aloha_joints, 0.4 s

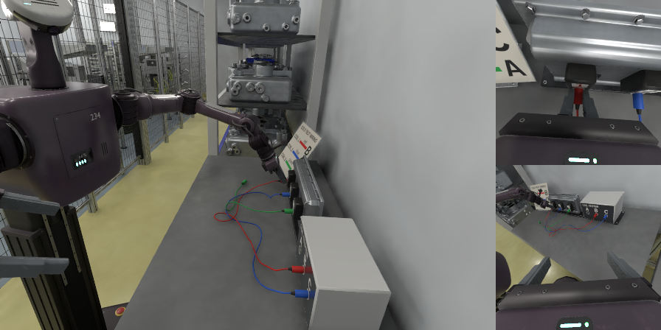R joints 86 129 -65 137 -47 51 -91, 333 -302 1174, 46 69 -56, 73 -65 -21, 110. L joints 82 72 -95 81 -44 -11 -75, 617 493 923, 56 10 -82, 17 -99 0, 15. Torso joints 741. Base. Camera 677 -549 1433, -19 90 -40, 97 22 3
[1.427, 1.258, -1.657, 1.418, -0.763, -0.197, -1.302, 0.14, 1.510, 2.254, -1.141, 2.384, -0.821, 0.893, -1.584, 1.00, 0.741, 0.000, 0.000, 0.000]

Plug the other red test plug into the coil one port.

[1.428, 1.261, -1.656, 1.421, -0.767, -0.197, -1.301, 0.29, 1.508, 2.251, -1.142, 2.383, -0.821, 0.891, -1.584, 1.00, 0.741, 0.000, 0.000, 0.001]
